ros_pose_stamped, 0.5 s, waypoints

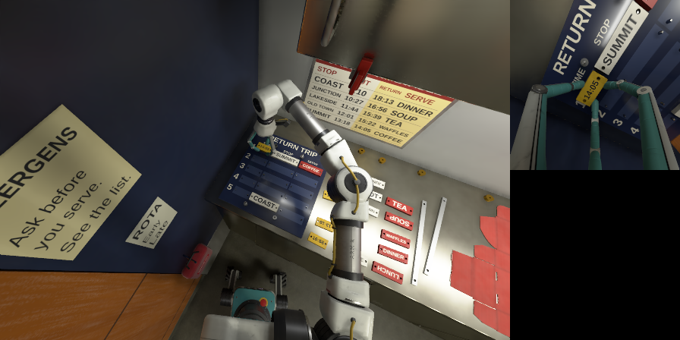R 714 16 37, 1 -1 -100, -94 34 -1, 40, tips 0 -29 199, 21 13 199, -22 13 199. Base. Camera 216 3 820, 45 5 -89, 10 -99 0
pose: {position: {x: 0.7144, y: 0.0163, z: 0.0374}, orientation: {x: -0.576, y: 0.817, z: -0.006, w: 0.002}}
gripper: {position: 0.0399}
thumb: {thumb_x: 0.0000, thumb_y: -0.0295, thumb_z: 0.1994}
index: {index_x: 0.0207, index_y: 0.0130, index_z: 0.1993}
middle: {middle_x: -0.0217, middle_y: 0.0126, middle_z: 0.1988}
base: {forward: 0.0000, left: 0.0000, turn_left: 0.000}

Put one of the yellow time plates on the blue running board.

pose: {position: {x: 0.7151, y: 0.0151, z: 0.0228}, orientation: {x: -0.578, y: 0.816, z: -0.010, w: 0.003}}
gripper: {position: 0.0253}
thumb: {thumb_x: 0.0000, thumb_y: -0.0191, thumb_z: 0.1974}
index: {index_x: 0.0186, index_y: 0.0053, index_z: 0.1981}
middle: {middle_x: -0.0198, middle_y: 0.0063, middle_z: 0.1978}
base: {forward: 0.0002, left: -0.0001, turn_left: 0.000}
